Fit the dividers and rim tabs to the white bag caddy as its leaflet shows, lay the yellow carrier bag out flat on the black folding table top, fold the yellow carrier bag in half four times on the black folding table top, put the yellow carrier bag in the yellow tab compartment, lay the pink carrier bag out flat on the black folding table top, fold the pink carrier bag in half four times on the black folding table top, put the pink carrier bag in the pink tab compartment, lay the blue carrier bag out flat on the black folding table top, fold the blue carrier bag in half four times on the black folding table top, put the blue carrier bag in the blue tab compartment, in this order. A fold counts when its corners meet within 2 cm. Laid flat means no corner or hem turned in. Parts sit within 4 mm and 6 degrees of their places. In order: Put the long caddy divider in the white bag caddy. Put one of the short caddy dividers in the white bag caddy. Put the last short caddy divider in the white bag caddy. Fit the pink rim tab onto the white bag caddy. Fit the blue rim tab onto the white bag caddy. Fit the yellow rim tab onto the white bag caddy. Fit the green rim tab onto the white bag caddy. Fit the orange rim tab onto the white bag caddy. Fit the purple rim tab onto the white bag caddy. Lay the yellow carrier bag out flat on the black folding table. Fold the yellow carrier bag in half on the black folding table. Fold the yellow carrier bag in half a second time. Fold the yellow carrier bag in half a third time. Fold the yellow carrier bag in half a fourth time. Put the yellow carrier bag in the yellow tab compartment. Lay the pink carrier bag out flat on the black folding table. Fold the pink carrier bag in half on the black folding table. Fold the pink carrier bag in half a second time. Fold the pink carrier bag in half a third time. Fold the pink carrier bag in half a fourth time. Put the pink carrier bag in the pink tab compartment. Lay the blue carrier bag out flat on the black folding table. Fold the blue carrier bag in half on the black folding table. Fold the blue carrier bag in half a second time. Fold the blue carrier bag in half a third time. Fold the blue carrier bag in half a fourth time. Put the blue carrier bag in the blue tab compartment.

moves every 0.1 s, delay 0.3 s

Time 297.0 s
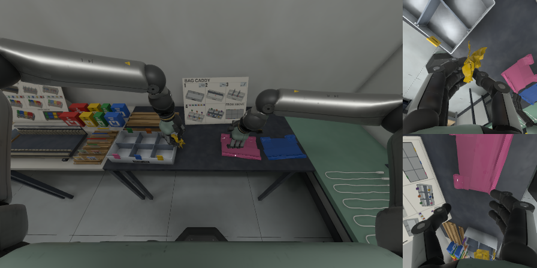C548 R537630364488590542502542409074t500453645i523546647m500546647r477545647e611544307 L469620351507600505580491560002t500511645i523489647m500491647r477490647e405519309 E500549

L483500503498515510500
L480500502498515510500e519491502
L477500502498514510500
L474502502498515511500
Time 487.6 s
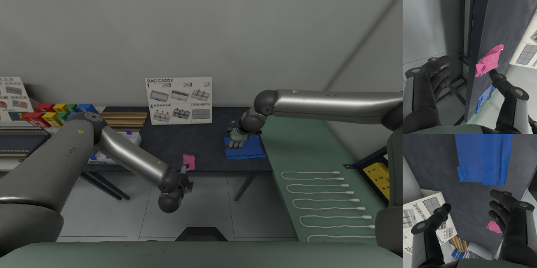C548 R535629362488590543502543410075t500453645i523545647m500546647r477545647e610543308 L481663326514570570498429571074t500547645i523455647m500455647r477455647e416570317 E500549

hold
R499500499
R499500499
R499500499
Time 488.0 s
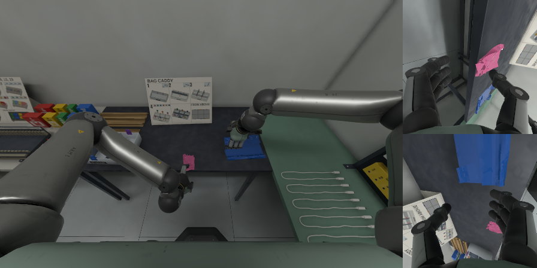C548 R535629362489590542502542409075t500453645i523545647m500546647r477545647e609543308 L480663326514570570498429571074t500547645i523455647m500455647r477455647e416570317 E500549

hold
hold
L505500507
L508501514500499501500
L507504517
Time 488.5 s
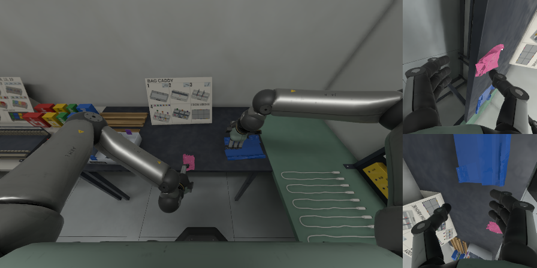C548 R535629362489590542502542409075t500453645i523545647m500546647r477545647e609543309 L480663326514570570498429571074t500547645i523455647m500455647r477455647e416570317 E500549

L503509515
L502511510
L500513504
L500512500
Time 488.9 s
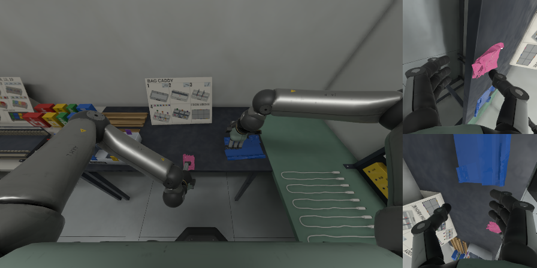C548 R535629362489590542502542409075t500453645i523545647m500546647r477545647e609543309 L483665331513570570498429571074t500547645i523455647m500455647r477455647e419568318 E500549

L500509499
L499505499
hold
Lt500496501
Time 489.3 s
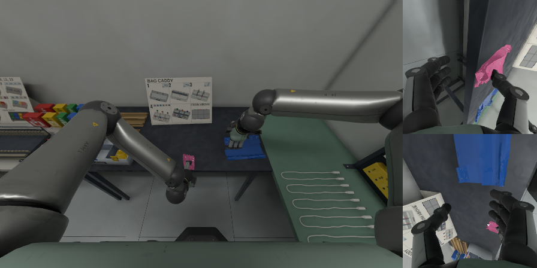C548 R534629362489590542502542409075t500453645i523545647m500546647r477545647e609543308 L483670334513570570498429571074t500547645i523455647m500455647r477455647e428563321 E500549

Lt500495501
Lt500494501
L498500499t500493501
L496500498t500492500
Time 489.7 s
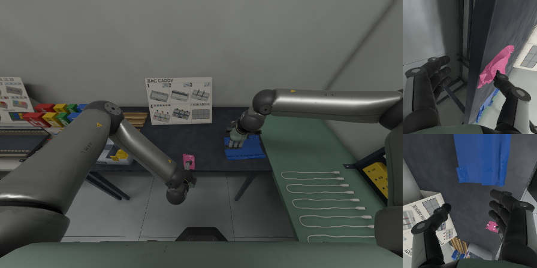C548 R534629362489590542502542409075t500453645i523545647m500546647r477545647e609543309 L483671334513569571498429570079t500551645i523455647m500455647r477455647e429563321 E500549

L495501494t500492500
L495501489t500491500
L496501487
L498501487t500491500
L500501486t500491500
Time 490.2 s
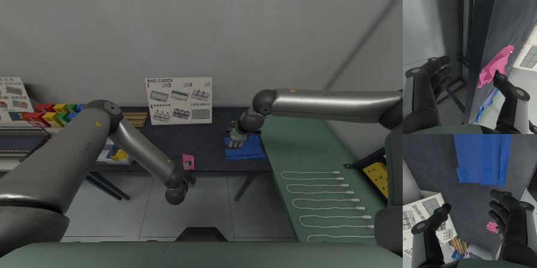C548 R534629362489590542502542409075t500453645i523545647m500546647r477545647e609543309 L482671334513569571498428570078t500550645i523455647m500455647r477455647e429562321 E500549

L499502487t500490500
L499502492
Lt500490500
L500502497
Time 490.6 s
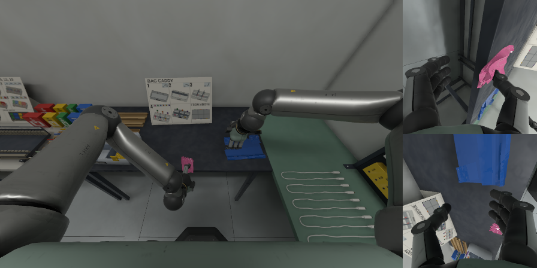C548 R534629362489590542502542409075t500453645i523545647m500546647r477545647e609543309 L482671329513569571498429570077t500549645i523455647m500455647r477455647e425567320 E500549

Lt500489500
hold
L500498500t500495500i500503500m500503500r500503500
L501490507t500498500i500506500m500506500r500506500
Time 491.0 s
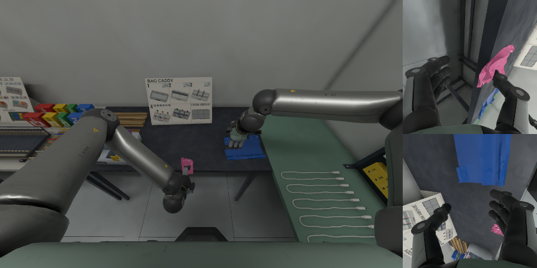C548 R534629362489590542502542409075t500453645i523545647m500546647r477545647e609543309 L482671327513569571498428570077t500549645i523455647m500455647r477455647e424569320 E500549

L502484514i500510500m500510500r500509500
L502486519t500502500i500511500m500511500r500511500e502477504
L501492516i500512500m500512500r500512500
L500494507t500501500i500512500m500512500r500512500
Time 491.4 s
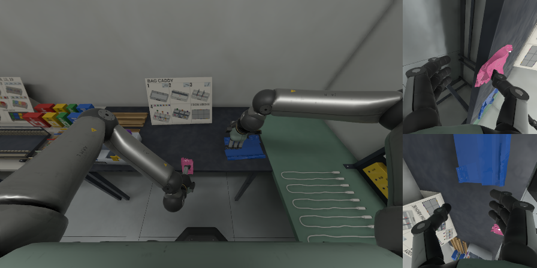C548 R534629362489590542502542409075t500453645i523545647m500546647r477545647e609543309 L482669329513570571498429570072t500546645i523457647m500457647r477457647e423568319 E500549

L500495498i500512500m500512500r500512500
L499496494i500499500m500512500r500512500
L499495494i500497500m500512500r500512500
L500495495t500496500i500502499m500500499r500500499
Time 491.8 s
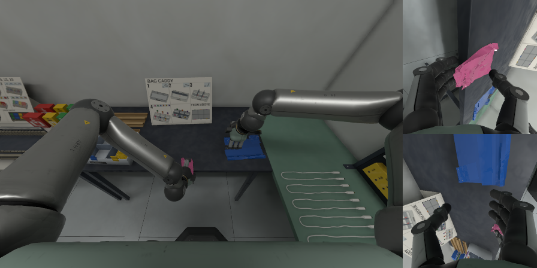C548 R534629362489590542502542409075t500453645i523545647m500546647r477545647e609543308 L482665335513570570498429571060t500547645i523469647m500470647r477469647e423561320 E500549

L501496496t500492500i500507499m500499499r500499499
L500499496t500491500i500508499m500498499r500498499
L500500496t500492500i500506500m500501500r500501500
Lt500499500i500500501
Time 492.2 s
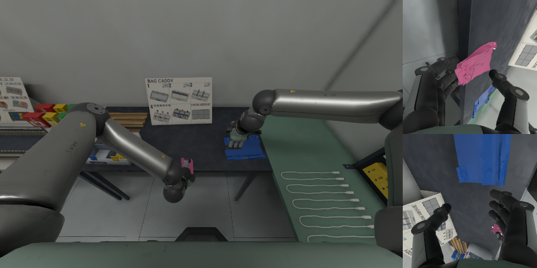C548 R535629362489590542502542409075t500453645i523545647m500546647r477545647e609543309 L482664333513570570498429571049t500547645i523471647m500481647r477481647e420564319 E500549

L500498498t500498500i500502501m500503501r500504501
Lt500495500i500504500m500504500
L500499498t500491500i500505500m500504500r500504500
Lt500489500i500506500m500504500r500504500
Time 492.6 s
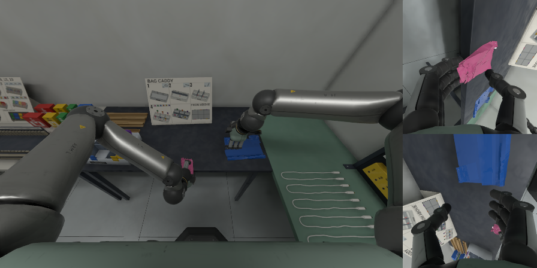C548 R535629362489590542502542409075t500453645i523545647m500546647r477545647e609543309 L482664332513570570498429571041t500539645i523478646m500480646r477480646e419566319 E500549

Lt500488500
Lt500488500
Lt500488500
Lt500499500i500502500m500501500r500502500
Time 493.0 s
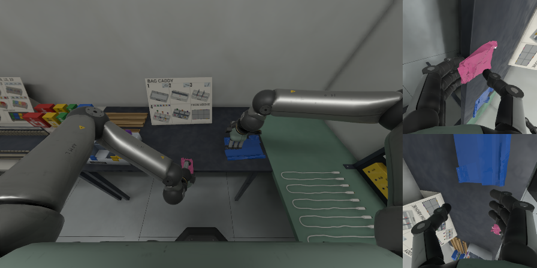C548 R535629362489590542502542409075t500453645i523545647m500546647r477545647e609543309 L482664332513570570498429571033t500535645i523482647m500484646r477483647e418566318 E500549

Lt500497498i500505499m500505499r500505499
Lt500498500i500501500m500499500r500500499
Lt500495500i500499500m500499500r500499500
hold
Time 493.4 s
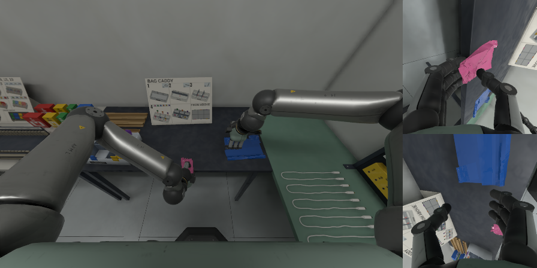C548 R535629362489590542502542409075t500453645i523545647m500546647r477545647e609543308 L482664332513570570498429571018t500522645i523486647m500487646r477487647e418566318 E500549

Lt500496500
Lt500496501i500503500m500503500r500502500
Lt500496501
Lt500496500
Lt500494499i500504499m500503499r500503500
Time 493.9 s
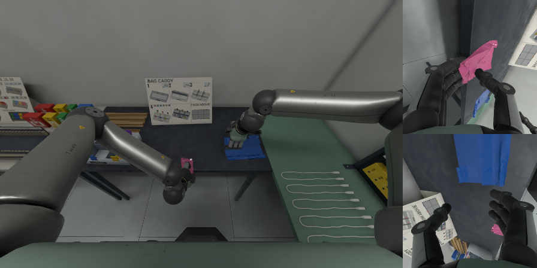C548 R535629362489590542502542409075t500453645i523545647m500546647r477545647e609543308 L482664332513570570498429571015t500518645i523486647m500486646r477486646e418566318 E500549

Lt500494499i500504499m500504500
Lt500494499i500505499
Li500505498m500503499
Li500506498m500504499
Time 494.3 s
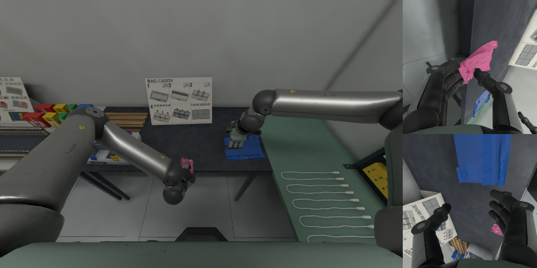C548 R535629362489590542502542409075t500453645i523545647m500546647r477545647e609543309 L482664332513570570498429571008t500514645i523487647m500489646r477489646e418566319 E500549

Li500505498
Li500505498
hold
Lm500505498
Li500505498
L501498500500500500500
L501494500498500500500m500506498
L500489500496500500500
L500486500495500500500
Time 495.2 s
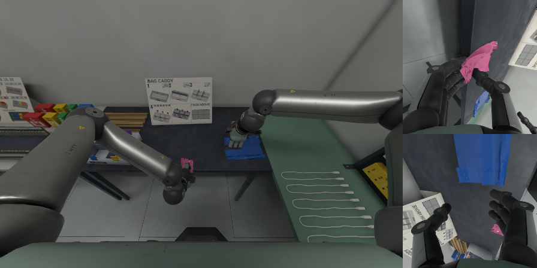C548 R535629362489590542502542409075t500453645i523545647m500546647r477545647e609543309 L482664332513570570498429571003t500511645i523488647m500491647r477490646e418566318 E500549

L500483500495501500500i500503499
L499479501493505502500i500500501m500503498
L498474504490508503500i500498501m500502499
L497466507488510504500
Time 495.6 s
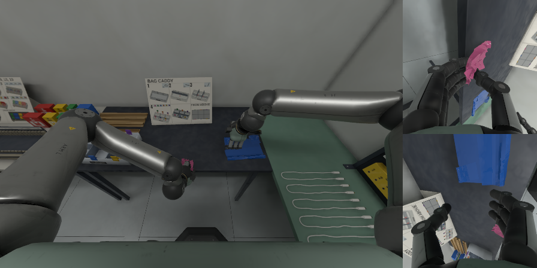C548 R535629362489590542502542409075t500453645i523545647m500546647r477545647e609543309 L483660332513574566498433575001t500511645i523491646m500492646r477490646e414567317 E500549

L494461510487512505500i500498500
L493459513487512505500e475458487
L492461514487512504500e479463486
L491467514487512504500
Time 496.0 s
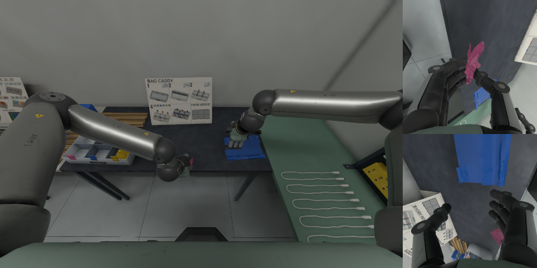C548 R535629362489590542502542409075t500453645i523545647m500546647r477545647e609543308 L482649334516583554508444583001t500510645i523490646m500492646r477490646e406553316 E500549

L490474513488513505500
L489481511492515506500
L488487509495516506500
L485491509496517506500
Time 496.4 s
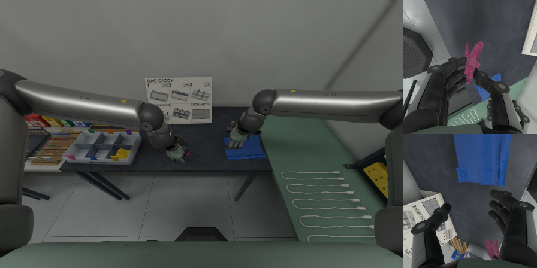C548 R535629362489590542502542409075t500453645i523545647m500546647r477545647e609543309 L478631340518593531530465589001t500510645i523489646m500491646r477490646e397537310 E500549

L482492509497517507500
L480492508497517507500
L478492507497516507500
L476492507497516507500e498489496
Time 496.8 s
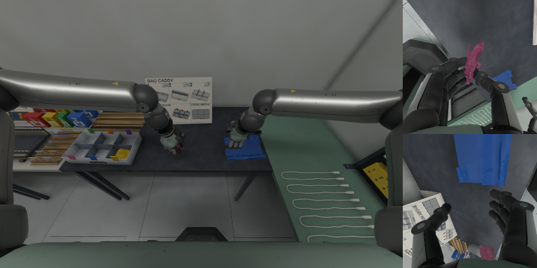C548 R535629362489590542502542409075t500453645i523545647m500546647r477545647e609543308 L472626344516597519554476580001t500510645i523489646m500491646r477490646e395532307 E500549

L474492507497517506500e497489495
L471494507497517506500e498491496
L468495507497516507500
L467495506498516507500
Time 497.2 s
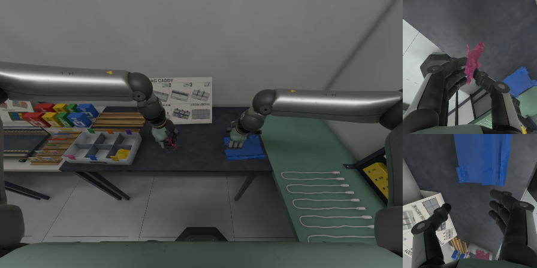C548 R535629362489590542502542409075t500453645i523545647m500546647r477545647e609543308 L462623347510599511575486565001t500510645i523489646m500491646r477490646e394528305 E500549

L466495506498517507500
L463496506497517506500
L461496505497517506500
L459498504497517507500
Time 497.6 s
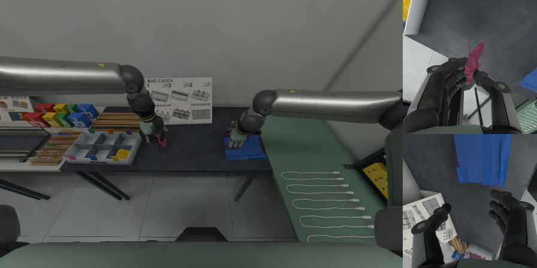C548 R535630362489590542502542409075t500453645i523545647m500546647r477545647e609543308 L447622350502600505590496544001t500510645i523489646m500491646r477490646e392524303 E500549

L458498505497517507500e499493496
L457498505497517507500
L461498503498515506500
L477499500499508504500
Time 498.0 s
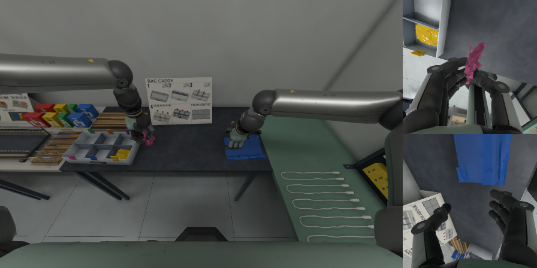C548 R535629362489590542502542409075t500453645i523545647m500546647r477545647e609543308 L429621353493600501598506519001t500510645i523489646m500491646r477490646e389522300 E500549

hold
hold
L502499499500500500500
hold
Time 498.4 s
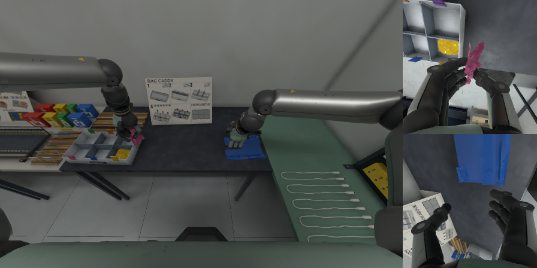C548 R535629362489590542502542409075t500453645i523545647m500546647r477545647e610543308 L416620354487599500599513502001t500510645i523489646m500491646r477490646e388520297 E500549

hold
B500503500
B500512500
B500525500
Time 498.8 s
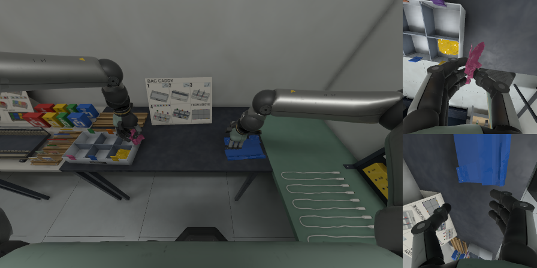C548 R535629362489590542502542409075t500453645i523545647m500546647r477545647e609543308 L416620354486599500599514502001t500510645i523489646m500491646r477490646e388520297 E500549

B500537501
B500546501
B500554501
B499560501
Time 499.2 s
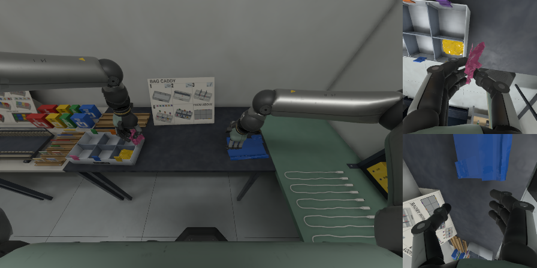C548 R534630362488590542502542409075t500453645i523545647m500546647r477545647e609543308 L415620354486599500599514502001t500510645i523489646m500491646r477490646e387520297 E500549

B499563501
B500562500
B500561501
B500558501
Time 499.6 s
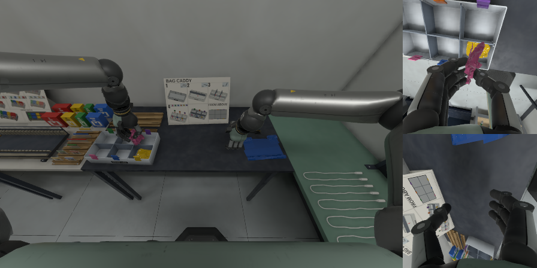C548 R535629362489590542502542409075t500453645i523545647m500546647r477545647e612543308 L416620354486599500599514502001t500510645i523489646m500491646r477490646e391520297 E500549

B500551501
L501499499 B500541500
B500531500
B500519500
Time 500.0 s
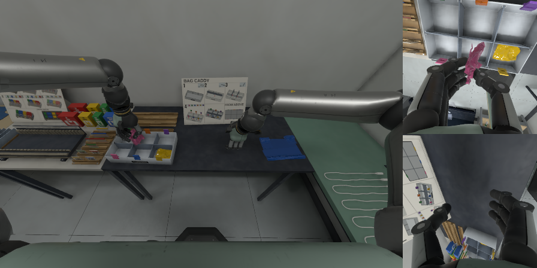C548 R535629362489590542502542409075t500453645i523545647m500546647r477545647e610543308 L416620354487599500599513502001t500510645i523489646m500491646r477490646e388520297 E500549

hold
hold
hold
hold
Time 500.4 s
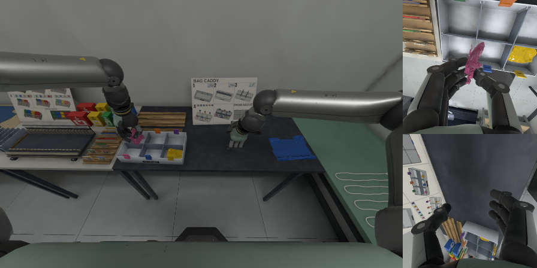C548 R536629362489590542502542409075t500453645i523545647m500546647r477545647e611543308 L417620354487599500599513502001t500510645i523489646m500491646r477490646e389520298 E500549

hold
hold
hold
hold
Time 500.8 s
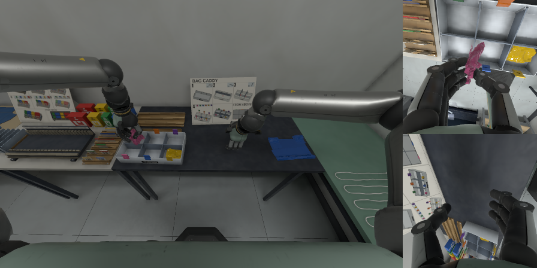C548 R534629362489590542502542409075t500453645i523545647m500546647r477545647e609543308 L416620354486599500599514502001t500510645i523489646m500491646r477490646e387520297 E500549

L499499499500500501500
L489500500500501504500
L478501500500502507500
L472502501500502509500
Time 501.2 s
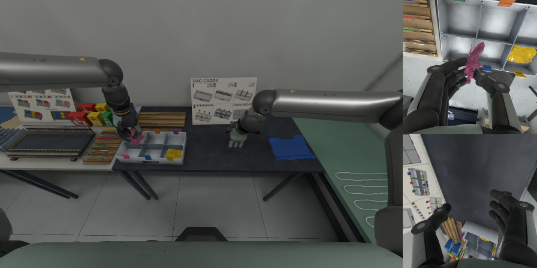C548 R535629362489590542502542409075t500453645i523545647m500546647r477545647e609543308 L416620354486599500599514502001t500510645i523489646m500491646r477490646e388520297 E500549

L472502501501502510500
L473502500501502510500
L475501500500502509500
L485500500500501506500
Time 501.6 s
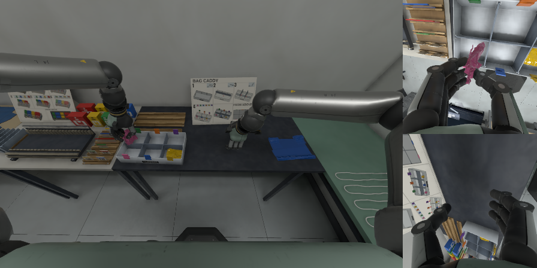C548 R535629362489590542502542409075t500453645i523545647m500546647r477545647e609543308 L406621355476597500597524500001t500510645i523489646m500491646r477490646e388520298 E500549

hold
L500499499
hold
L501501499499499500500
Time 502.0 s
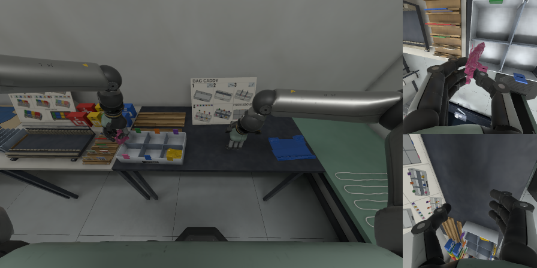C548 R535629362489590542502542409075t500453645i523545647m500546647r477545647e609543308 L397622355466594501594534498001t500510645i523489646m500491646r477490646e389520298 E500549

L502507499494498502500
L505513499490496504500
L505517500488495504500
L504517499489495504500
L503517498492497505500
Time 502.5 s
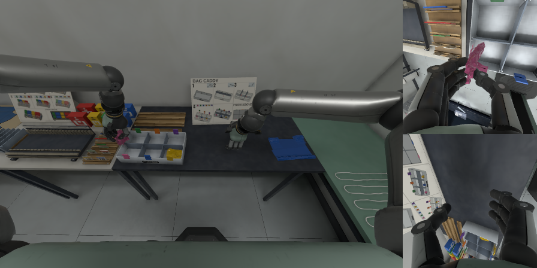C548 R535629362489590542502543410075t500453645i523545647m500546647r477545647e609543309 L398623355465594497594535498001t500510645i523489646m500491646r477490646e392521301 E500549

L502517498496498505500
L501517498498499506500
L500516499499500507500
L499515499500500508500
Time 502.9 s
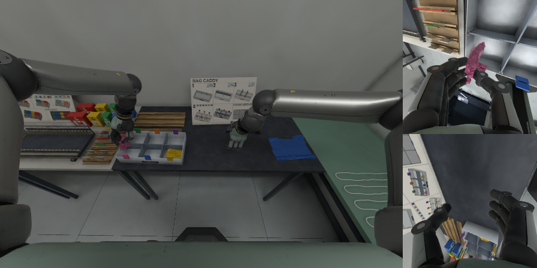C548 R535630362489590542502542409075t500453645i523545647m500546647r477545647e609543308 L399631355460589479591541498001t500510645i523489646m500491646r477490646e404528311 E500549

L497514499501500509500
L495513499501500509500
L494511499501500508500
L492509499501501507500
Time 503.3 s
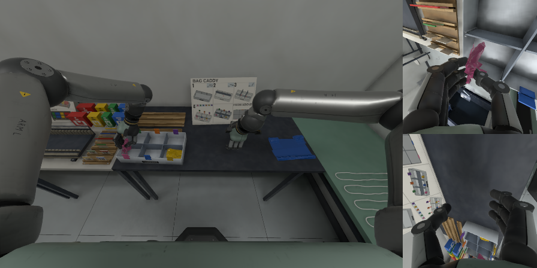C548 R535629362489590542502542409075t500453645i523545647m500546647r477545647e609543308 L399638355451584477587550498001t500510645i523489646m500491646r477490646e411535316 E500549

L491507499502501506500
L494506499502501504500
L497506499502501501500
L499505499501501498500
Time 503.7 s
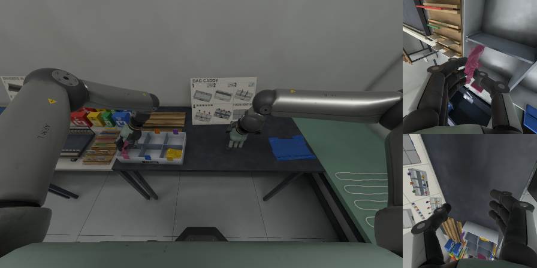C548 R535629362489590542502542409075t500453645i523545647m500546647r477545647e609543308 L396644355441578478580560498001t500510645i523489646m500491646r477490646e417541319 E500549

L500504498501501495500
L503503499501501493500
L505502499501501492500
L506501499501501490500
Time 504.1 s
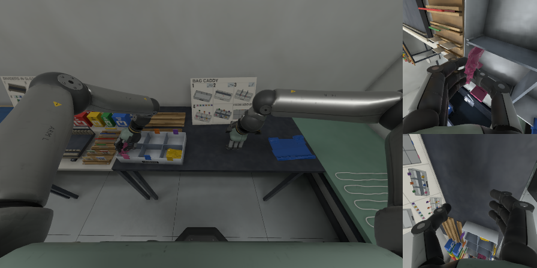C548 R535629362489590542502542409075t500453645i523545647m500546647r477545647e609543308 L394647355439577480578562499001t500510645i523489646m500491646r477490646e416543319 E500549

L506501499501501489500e486492494
L506502498501501489500
L505502499501500489500
L505503499501500488500
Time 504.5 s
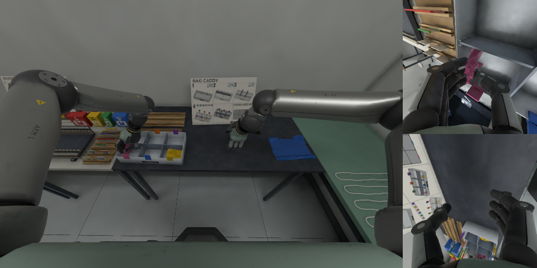C548 R535629362489590542502542409075t500453645i523545647m500546647r477545647e609543308 L396648355448584482585552498001t500510645i523489646m500491646r477490646e410540316 E500549

L505503499501500489500
L503501498500500493500
hold
hold
